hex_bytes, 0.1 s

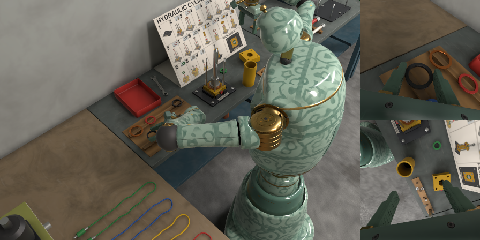R 276 973 1475, -1 100 0, -55 0 84, 80. L -160 1208 1047, -86 51 4, 5 0 100, 48. Base. Camera 1271, -3 73 68, 100 4 0

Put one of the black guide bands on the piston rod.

80080080080080080046F8568EA70E72D810864A77800800800
